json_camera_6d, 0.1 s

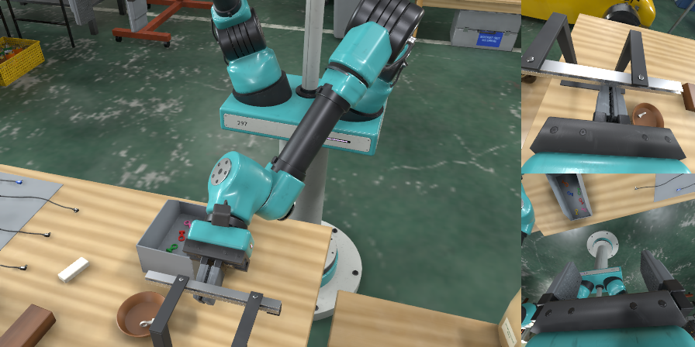R -250 -261 771, 1 78 62, -95 -19 25, 94. L -82 180 686, -24 88 -40, -96 -16 22, 3. Camera 693, -1 -78 -62
{"right": {"position": [-0.250, -0.261, 0.771], "rotation": [-0.315, 0.594, -0.740, -0.949, -0.191, 0.251], "gripper": 0.094}, "left": {"position": [-0.082, 0.180, 0.686], "rotation": [-0.128, -0.439, -0.889, -0.962, -0.164, 0.220], "gripper": 0.003}}

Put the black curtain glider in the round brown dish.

{"right": {"position": [-0.250, -0.261, 0.771], "rotation": [-0.315, 0.594, -0.740, -0.949, -0.191, 0.251], "gripper": 0.094}, "left": {"position": [-0.108, 0.175, 0.692], "rotation": [-0.126, -0.440, -0.889, -0.962, -0.164, 0.218], "gripper": 0.000}}
